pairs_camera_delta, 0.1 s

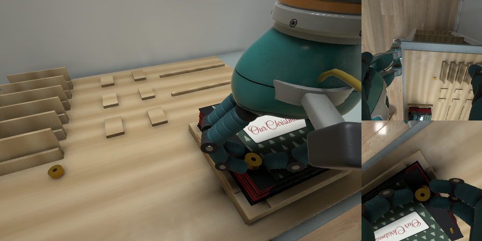R 85 52 205, -1 74 67, -99 -10 10, 19, tips 0 -19 129, 12 17 130, -12 17 130. L -385 -53 -107, 0 74 67, -38 -63 68, 126, tips 0 75 145, 12 -74 147, -12 -74 147. Base. Head -22 42. Camera 244, 0 -74 -67

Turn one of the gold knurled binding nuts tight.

R: position x=+0 y=-1 z=+1 rotation rx=+0.0 ry=-21.2 rz=-19.1 grip=-1 thumb thumb_x=+0 thumb_y=+0 thumb_z=-1 index index_x=+0 index_y=+0 index_z=+0 middle middle_x=+0 middle_y=+0 middle_z=+0 | L: position x=+0 y=+0 z=+0 | head pan=+0.1 tilt=-0.1
